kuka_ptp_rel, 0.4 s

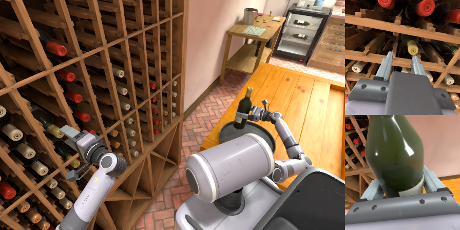R joints -34 60 54 82 -48 53 -68, 414 -621 964, 94 30 -17, 30 -95 0, 79. L joints 112 54 -68 117 33 -91 -28, 508 306 1291, 96 29 -1, -1 0 -100, 44. Torso joints 290. Camera -59 330 1781, 58 -48 -66, -64 -77 0

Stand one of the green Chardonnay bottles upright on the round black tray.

R: PTP_REL {A1 -0.16, A2 0.25, A3 0.67, A4 0.11, A5 -0.27, A6 0.22, A7 0.70}
R: GRIP(61.0)
L: PTP_REL {A1 0.43, A2 -0.43, A3 0.46, A4 -0.76, A5 0.40, A6 -0.16, A7 -0.72}
SET_torso({t1 -33.8})
